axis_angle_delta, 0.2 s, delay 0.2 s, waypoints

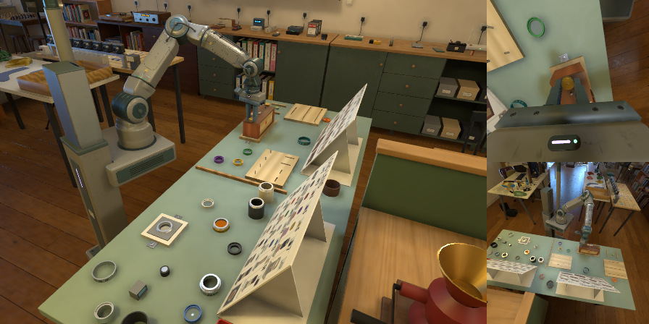R 465 -311 111, 0 -1 -100, -6 100 -1, 24. Base. Camera -489 -1122 680, 63 56 -54, 68 -74 2

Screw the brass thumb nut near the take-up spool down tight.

position: -0.1 -0.1 -0.2; rotation: 0.01 0.00 -1.00 8.8; gripper: 0.0
base: 0.0 0.0 0.0
